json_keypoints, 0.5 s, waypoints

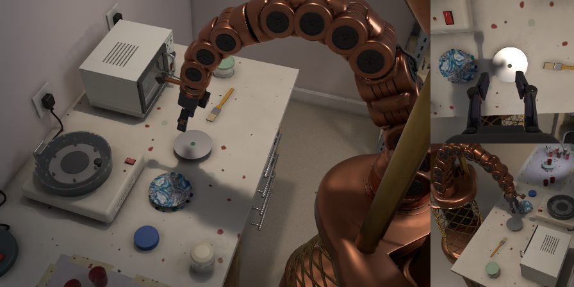R 480 417 152, 16 15 -98, 70 -71 1, 49. Camera -384 721 1090, 60 -27 -75, -43 -90 -1
{"arm": {"points": [460.0, 399.0, 269.3, 455.5, 441.4, 152.0, 503.8, 392.3, 152.6]}}

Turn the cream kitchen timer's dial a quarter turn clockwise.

{"arm": {"points": [350.6, 444.5, 260.7, 333.4, 485.2, 141.8, 391.0, 426.8, 141.8]}}
